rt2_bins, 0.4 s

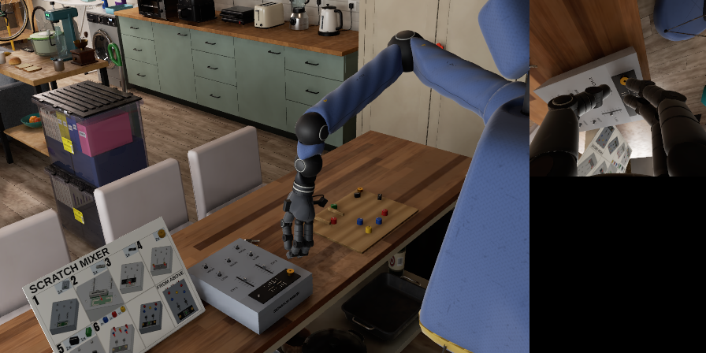R 646 2 162, 10 18 -98, -91 42 -1, 23, tips 0 -24 177, 15 22 178, -15 22 178. Base. Camera -265 1044 1087, 62 -64 -45, -73 -68 -5

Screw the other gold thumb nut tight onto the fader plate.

0 142 80 131 169 106 113 217 128 128 128 128 128 128 128 128 128 128 128 128
